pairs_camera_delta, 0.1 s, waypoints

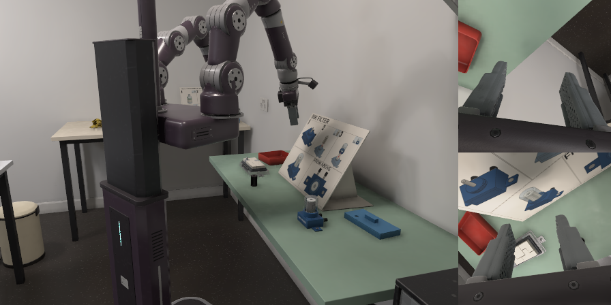R 249 -129 1343, 22 86 47, -21 51 -83, 49. L 5 -156 1750, 23 82 52, -71 -23 66, 63. Base. Camera 1284, -1 -97 -25

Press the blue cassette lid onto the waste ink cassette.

R: position x=+35 y=+8 z=-88 rotation rx=-0.8 ry=+12.0 rz=+3.2 | L: position x=+0 y=+0 z=+0 rotation rx=+0.1 ry=+0.2 rz=+0.6
